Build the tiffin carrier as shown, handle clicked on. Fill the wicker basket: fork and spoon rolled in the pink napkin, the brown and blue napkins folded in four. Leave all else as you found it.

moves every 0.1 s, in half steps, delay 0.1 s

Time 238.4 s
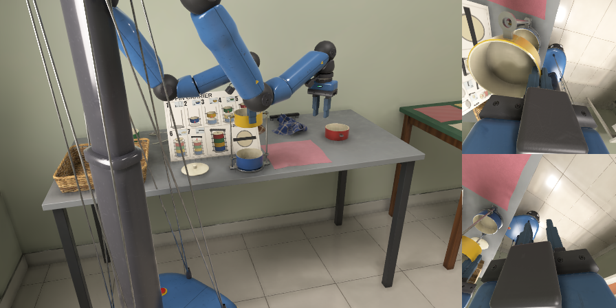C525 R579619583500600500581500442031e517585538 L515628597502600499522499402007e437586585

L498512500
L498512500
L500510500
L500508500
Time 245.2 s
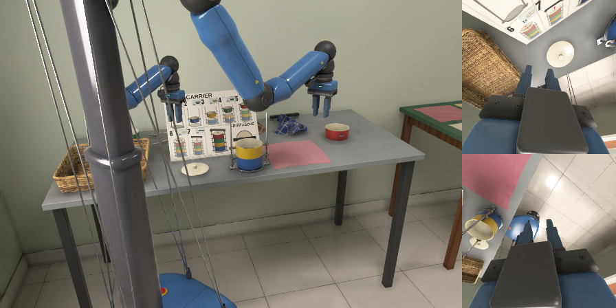C525 R579619582500600500581500442031e517585538 L434632624500600499587499451033e385596565

L413504548502470500500
L411504548502470500500
L411504548502472502500
L413506550500472502500
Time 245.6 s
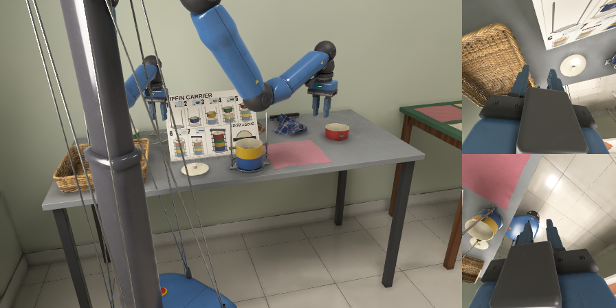C525 R579619582500600500581500442031e517585538 L415633634501600500596499472041e389596561

L416510554500470502500
L420516561502470502500
L422520565502472502500
L425520567500472502500
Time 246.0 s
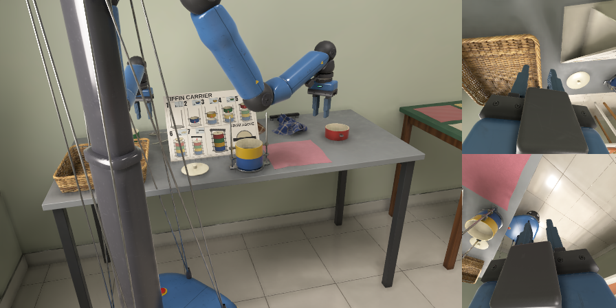C525 R579619582500600500581500442031e517585538 L397635645501600500600499494041e394597568

L429522570500472502500
L440526577500474502500
L454532584502478502500
L469536590502480502500
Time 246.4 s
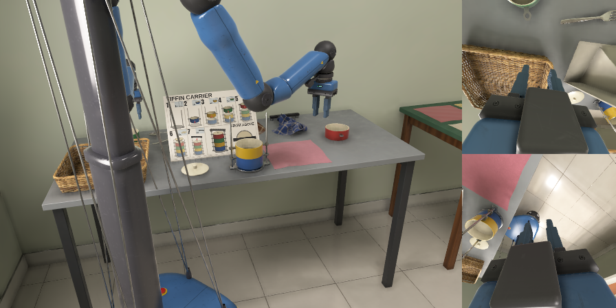C525 R579619582500600500581500442031e517585538 L382640660500600499599500515041e394597583

L481538593500482500500
L485536593500484500500
L485538591502486500500
L487540591502486500500
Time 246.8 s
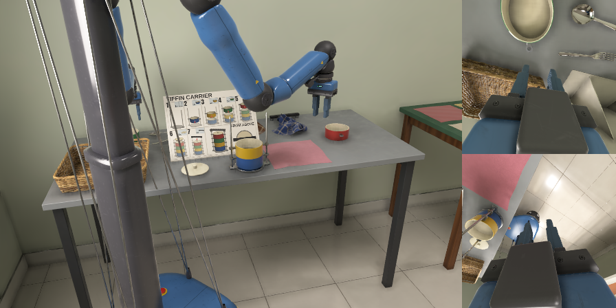C525 R579619583500600500581500442031e517585538 L377648677500600499596500527041e390594602

L488540587502484500500
L489542569502488502500
L493548550502492502500
L497548528502496500500
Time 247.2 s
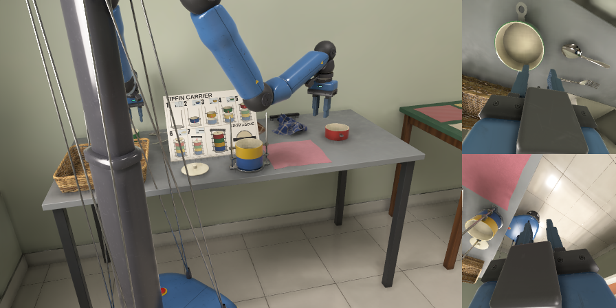C525 R579619583500600500581500442031e517585538 L373658697500600499592500539041e387586620

L499542514
L500542504
L500542500
L500538500
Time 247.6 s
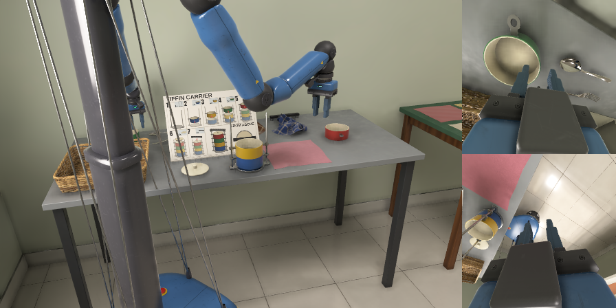C525 R579619583500600500581500442031e517585538 L373668701500600500592500540041e386582628

L500532500
L500524502
L500516500
L500506500
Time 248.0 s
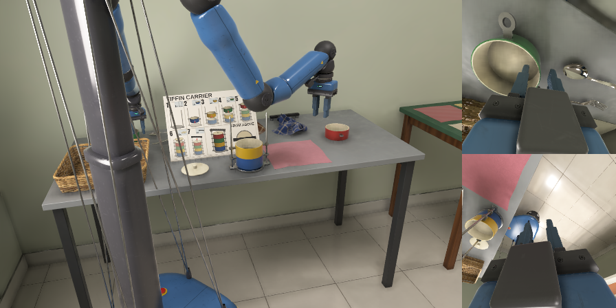C525 R579619583500600500581500442031e517585538 L373676701500600500592500540041e385578633

hold
hold
L500500500500500500460
hold
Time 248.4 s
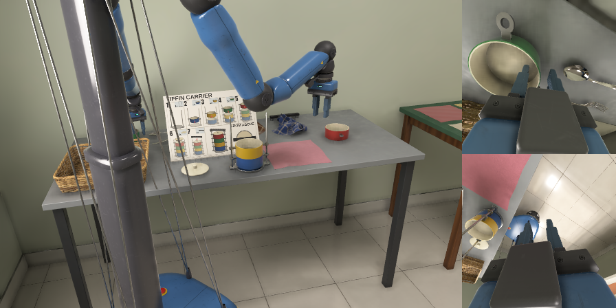C525 R579619583500600500581500442031e517585538 L373677701500600500592500540041e385577633

hold
hold
hold
hold
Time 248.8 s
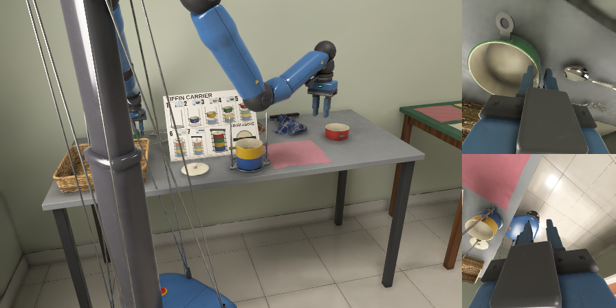C525 R579619583500600500581500442031e517585538 L373677701500600500592500540017e385577634

hold
hold
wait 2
L500482498
L500462496
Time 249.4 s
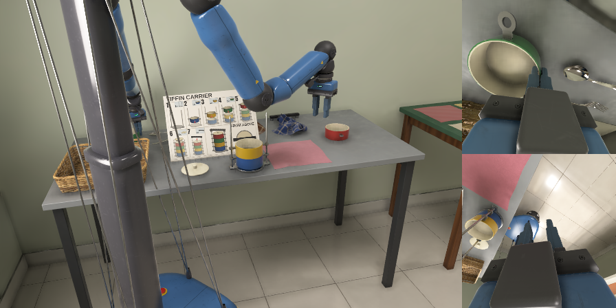C525 R579619583500600500581500442031e517585538 L373677701500600500592500540007e385577634

L501444494
L501428490
L504418484
L504418478500498500500
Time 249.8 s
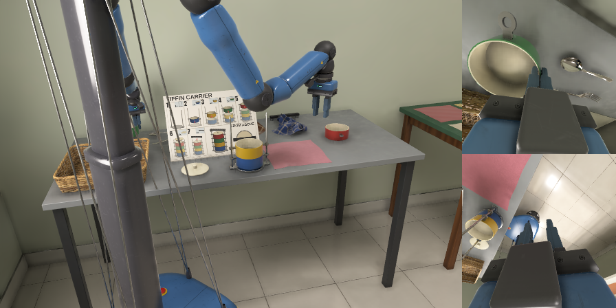C525 R579619583500600500581500442031e517585538 L373668701500600500592500540007e386584625

L506428460
L510442441
L511456427
L514466421
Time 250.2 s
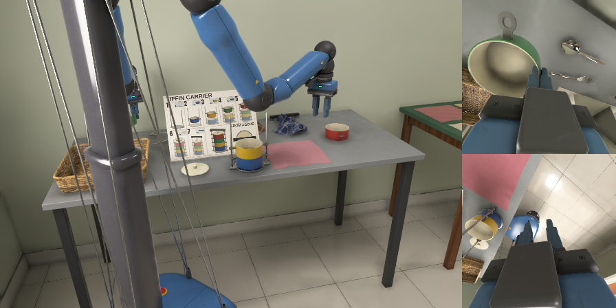C525 R579619583500600500581500442031e517585538 L375650692500600501591500541007e388590613

L514470417
L514472415498502500500
L512472417
L514472419
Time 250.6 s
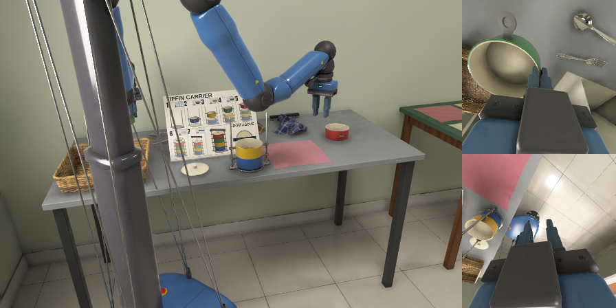C525 R579619583500600500581500442031e517585538 L378643674500600500591500541007e391595596

L522472420
L531474423
L547480432
L562486442
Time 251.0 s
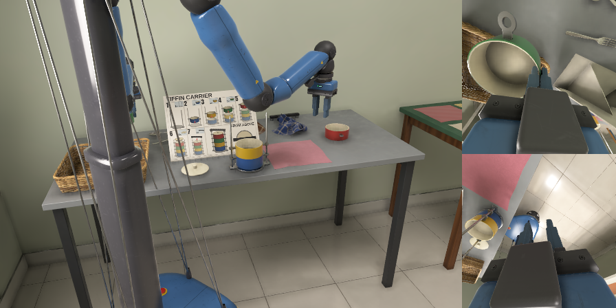C525 R579619583500600500581500442031e517585538 L382636656500600500591500540007e394597580

L571490449
L573490453
L575492455
L575492455
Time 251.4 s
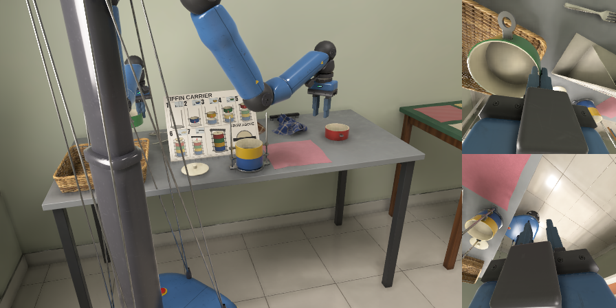C525 R579619583500600500581500442031e517585538 L397634644500600500592500540007e394597568

L577492455500506500500
L579494455500514500500
L578496457498524500500
L578498459498532498500
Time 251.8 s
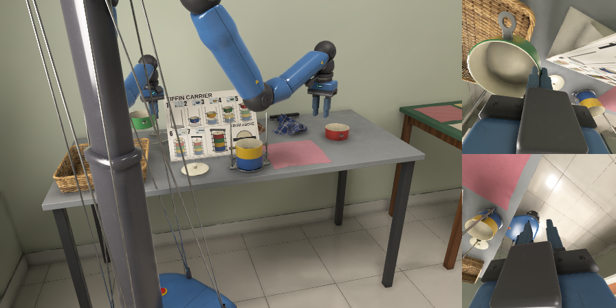C525 R579619583500600500581500442031e517585538 L414632634499600501593501536007e389596562

L580498461500536498500
L580498461500536500500
L582498462498536500500
L582498466498536498500
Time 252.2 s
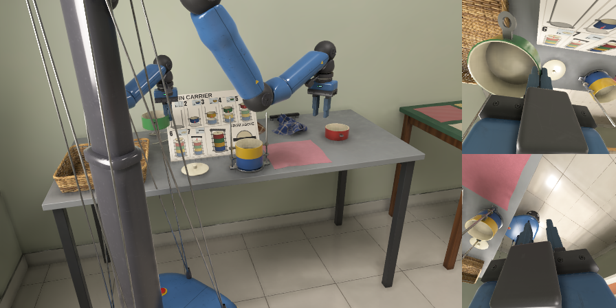C525 R579619583500600500581500442031e517585538 L431632625499600500599501511007e384596564

L573498475500536498500
L564498484500536500500
L555500491498536500500
L549498497498536500500
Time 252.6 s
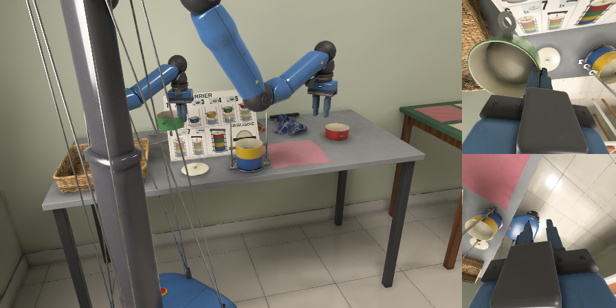C525 R579619583500600500581500442031e517585538 L446631619500600500599500484007e387597571

L546498500500536500500
L548498501500536500500
L546498500500536500500
L546496500500536500500
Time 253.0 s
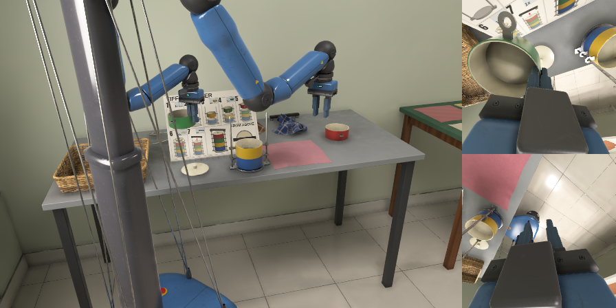C525 R579619583500600500581500442031e517585538 L455631619500600500592500461007e394597577

L546496500500536500500
L546498500500534500500
L546498500500534500500
L546496502500536500500
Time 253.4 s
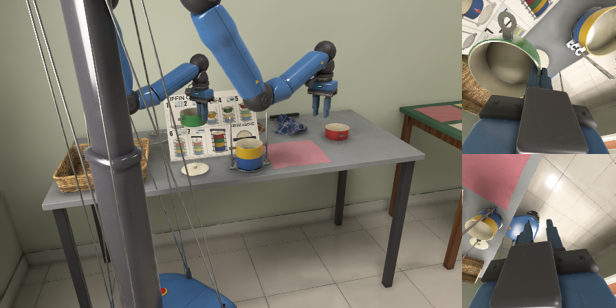C525 R579619583500600500581500442031e517585538 L466631619500600500578500437007e401597581

L548494503500536500500
L552492503500534500500
L566488506500530500500
L579484510502528498500
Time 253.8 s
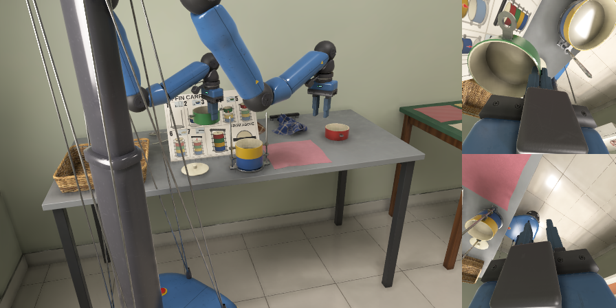C525 R579619583500600500581500442031e517585538 L478630620499600499556500417007e410596585

L585480510502526498500
L585478510500526500500
L586476508500528500500
L582478504500526500500
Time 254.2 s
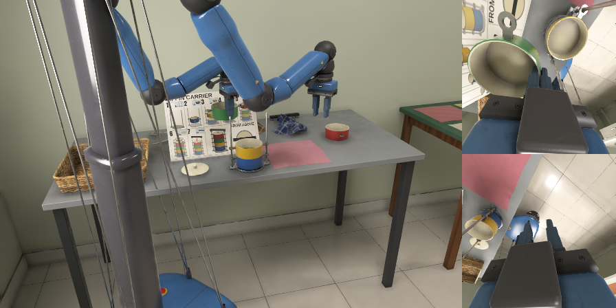C525 R579619583500600500581500442031e517585538 L496627622499600500537500407007e426591591

L566484486502520498500
L547490468502512498500
L528498458
L516500455
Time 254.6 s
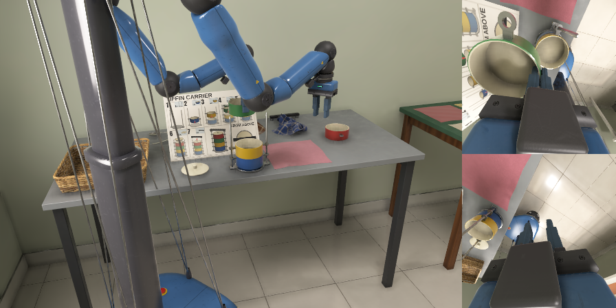C525 R579619583500600500581500442031e517585538 L511624619500600500523500403007e438585593

L509502453
L509502453
L509502453
L509502453
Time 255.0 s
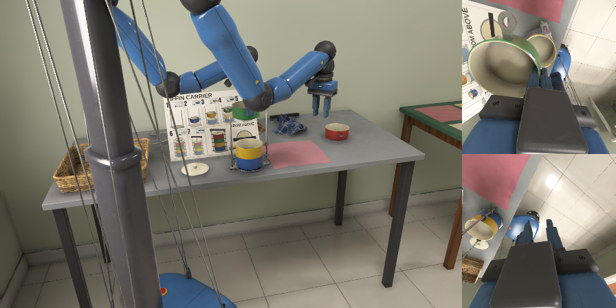C525 R579619582500600500581500442031e517585538 L513624610500600500522500403007e439585589

L508502457
L506502462
L503502472
L502500482
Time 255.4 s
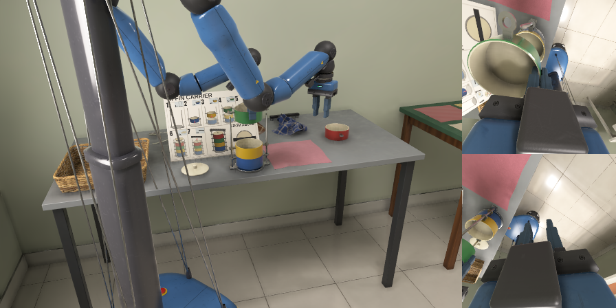C525 R579619583500600500581500442031e517585538 L516625600500600500523500403007e439585586

L501498490
hold
hold
hold
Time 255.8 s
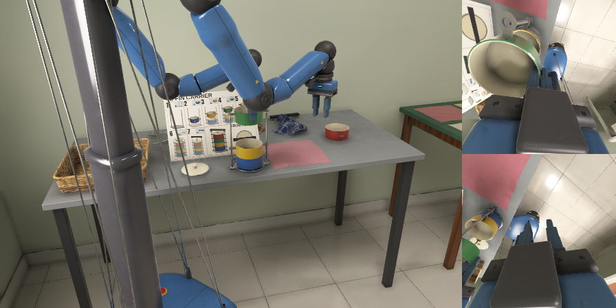C525 R579619583500600500581500442031e517585538 L516625597500600500523500403007e439585585

L498502500502500500500
L496504498
L498506498
L500508500502502498500
L500510500
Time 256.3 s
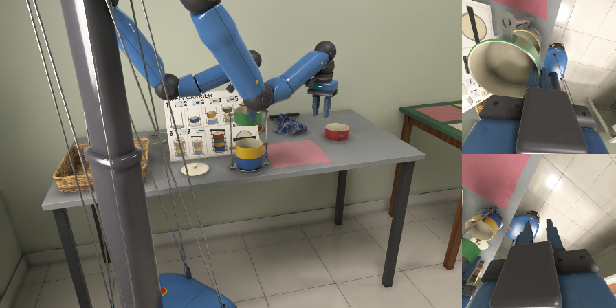C525 R579619583500600500581500442031e517585538 L516626597500600501523501403007e439585584

L498512500
L498514500
L500516500
L500520500
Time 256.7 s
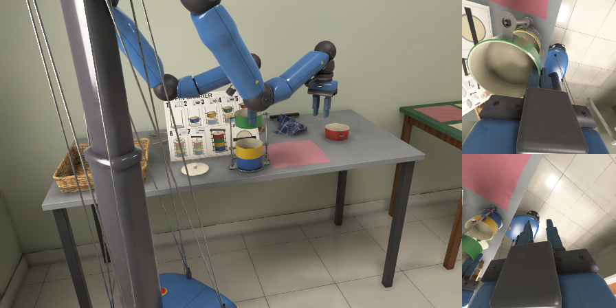C525 R579619583500600500581500442031e517585538 L516629597500600501522501402007e438586584

L500524500
L500528500
L498532500
L498534500
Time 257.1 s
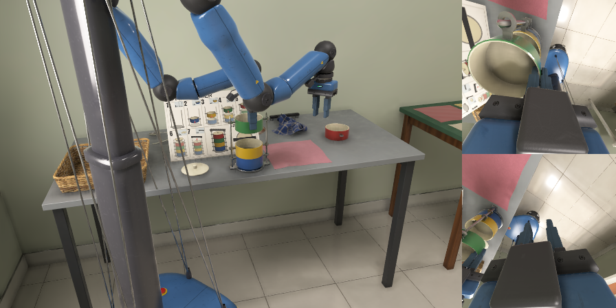C525 R579619583500600500581500442031e517585538 L516634597500600501522501402007e437586584

L500534500
L500534500
L498534500
L498534500
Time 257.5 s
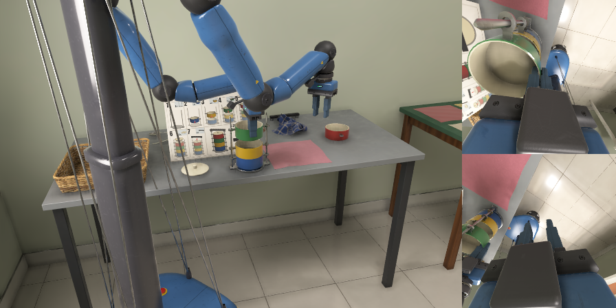C525 R579619583500600500581500442031e517585538 L516643597501600501522501402007e436587584

L500532500
L500522500
L500512500
L500506500
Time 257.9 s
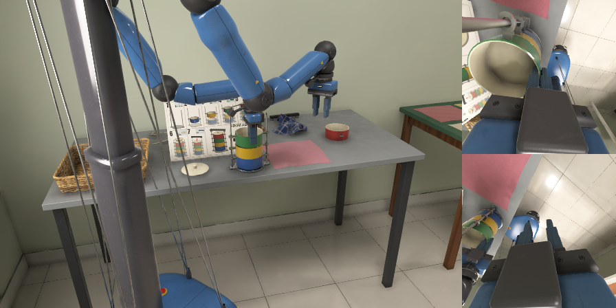C525 R579619583500600500581500442031e517585538 L516650597501600501522501402007e436587584

L498502500
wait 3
L500502500500500500524
hold
L498500500
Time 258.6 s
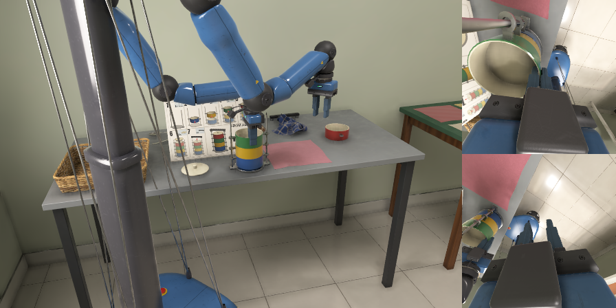C525 R579619583500600500581500442031e517585538 L516651597500600501522501402007e437587584

hold
hold
L500500500
hold
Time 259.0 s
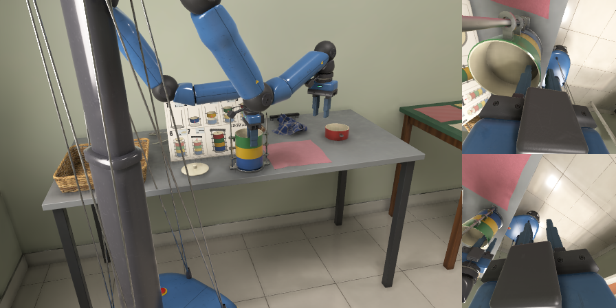C525 R579619583500600500581500442031e517585538 L515651597500600501522501402031e436587584

hold
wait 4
L500490500
L500476500
L500458500
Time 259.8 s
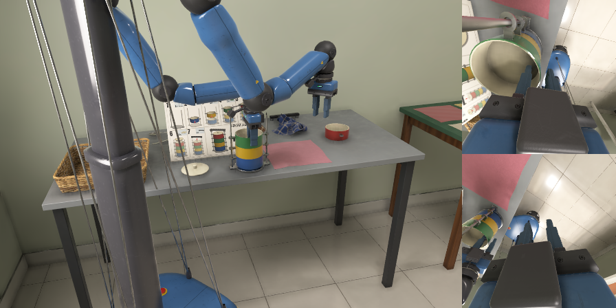C525 R579619583500600500581500442031e517585538 L515649597501600501522501402031e436587584

L498440498
L484432495500498500500
L463436486500496502500
L441450482498496502515
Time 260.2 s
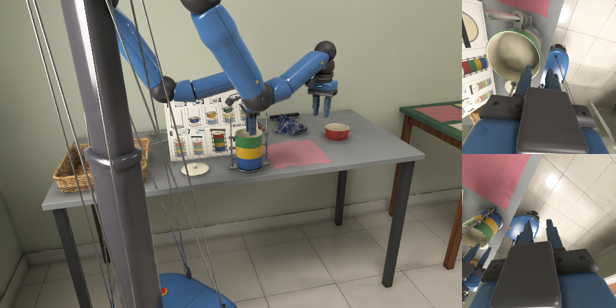C525 R579619583500600500581500442031e517585538 L513637596501600501523501403031e435587584

L428468479498496500500
L419486482500494498500
L415498490500494498500
L414504494500492498500
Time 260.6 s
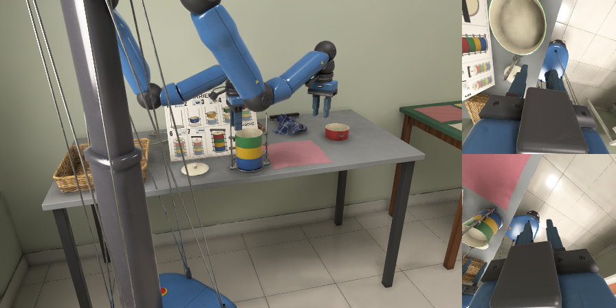C525 R579619582500600500581500442031e517585538 L497631592502600501526500404046e423593581

L416508496500492496500
L418514500502494496500
L421524507502494496500
L431538511503494494500
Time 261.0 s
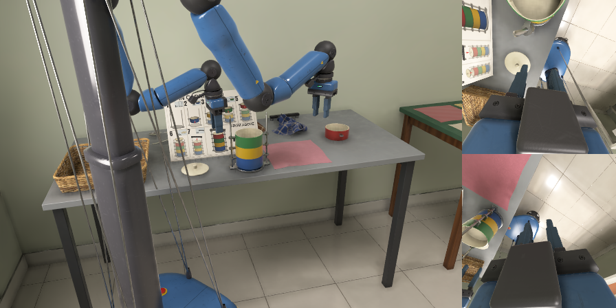C525 R579619583500600500581500442031e517585538 L479633592505600502531500405046e403597579

L444554519503496492500
L450562523503496492500
L454566524503498492500
L456566524505498492500
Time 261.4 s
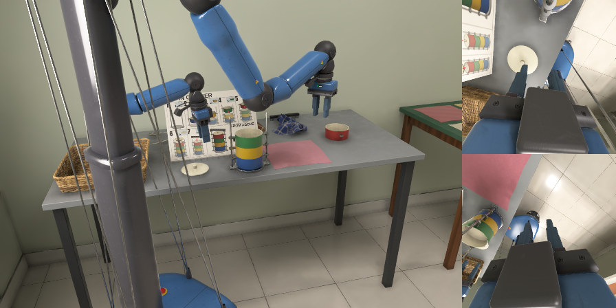C525 R579619583500600500581500442031e517585538 L467645596510599504535500406046e385597575

L455566526505498492500
L458560524503498492500
L460554520503496492500
L468544515
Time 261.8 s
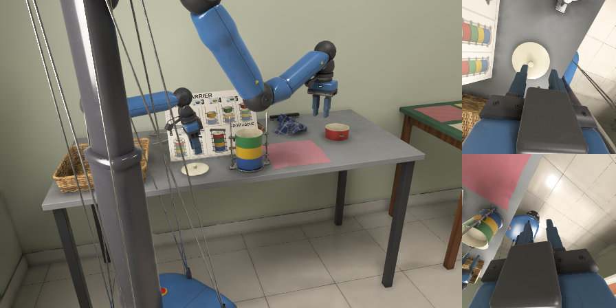C525 R579619583500600500581500442031e517585538 L457659602516599506536500407046e374595570

L479532512502498496500
L487518509
hold
L500500500
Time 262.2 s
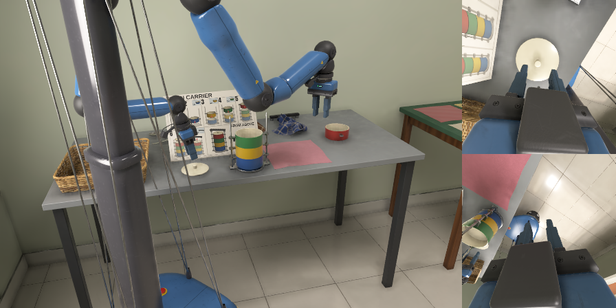C525 R579619583500600500581500442031e517585538 L453665604518598508537500407046e371593566

hold
hold
L500506500
L500514502
L502524502
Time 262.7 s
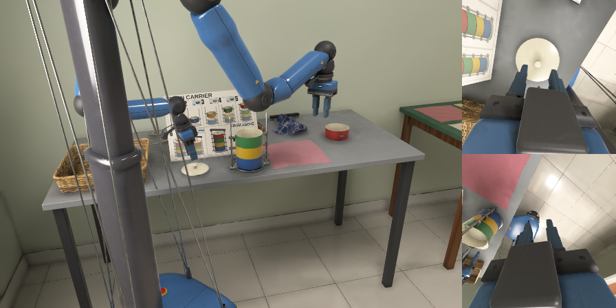C525 R579619583500600500581500442031e517585538 L453666604518598508537500407046e371593567

L504530504
L504534504
L504534502
L504534502
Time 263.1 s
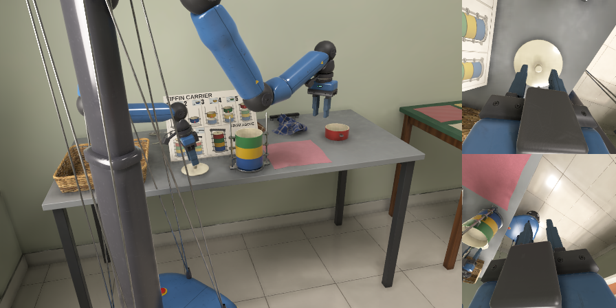C525 R579619583500600500581500442031e517585538 L454672605518598508537500407046e373594567

L506530503
L504522502
L502514500
L502508500
